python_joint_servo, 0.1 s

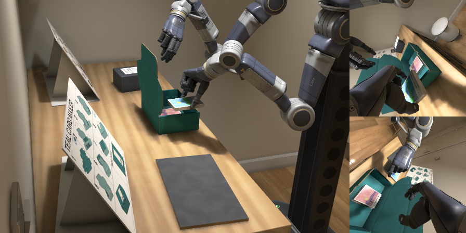R joints 7 44 -10 101 39 -104 -65, 537 -105 1086, 48 -8 -87, 15 99 -1, 47, tips 15 16 125, 24 77 126, 6 78 125, -10 40 66, -21 39 60. L joints 6 23 -19 105 33 -87 -72, 499 52 972, 49 4 -87, -8 100 0, 47, tips 15 -3 125, 15 -86 125, 6 -44 63, -10 -43 56, -22 -41 51. Torso joints 630. Base. Camera 937 1324 1544, -27 -86 -43, -96 28 3
right.servo_j([0.117, 0.776, -0.177, 1.754, 0.680, -1.811, -1.136])
right.gripper.move(0.047)
right.move_thumb(0.015, 0.016, 0.125)
right.move_index(0.024, 0.077, 0.126)
right.move_middle(0.006, 0.078, 0.125)
right.move_ring(-0.010, 0.040, 0.066)
right.move_little(-0.021, 0.039, 0.060)
left.servo_j([0.100, 0.402, -0.324, 1.830, 0.583, -1.512, -1.248])
left.gripper.move(0.047)
left.move_thumb(0.015, -0.003, 0.125)
left.move_index(0.015, -0.086, 0.125)
left.move_middle(0.006, -0.044, 0.063)
left.move_ring(-0.010, -0.043, 0.056)
left.move_little(-0.022, -0.041, 0.051)
torso.move(0.630)
base.move(0.000, 0.000, 0.000)

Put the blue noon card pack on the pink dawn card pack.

right.move_thumb(0.015, 0.015, 0.125)
right.move_index(0.024, 0.078, 0.125)
right.move_ring(-0.010, 0.040, 0.065)
left.servo_j([-0.002, 0.424, -0.372, 1.770, 0.525, -1.417, -1.160])
left.gripper.move(0.032)
left.move_thumb(0.016, -0.022, 0.125)
left.move_index(0.016, -0.068, 0.124)
left.move_little(-0.021, -0.041, 0.051)
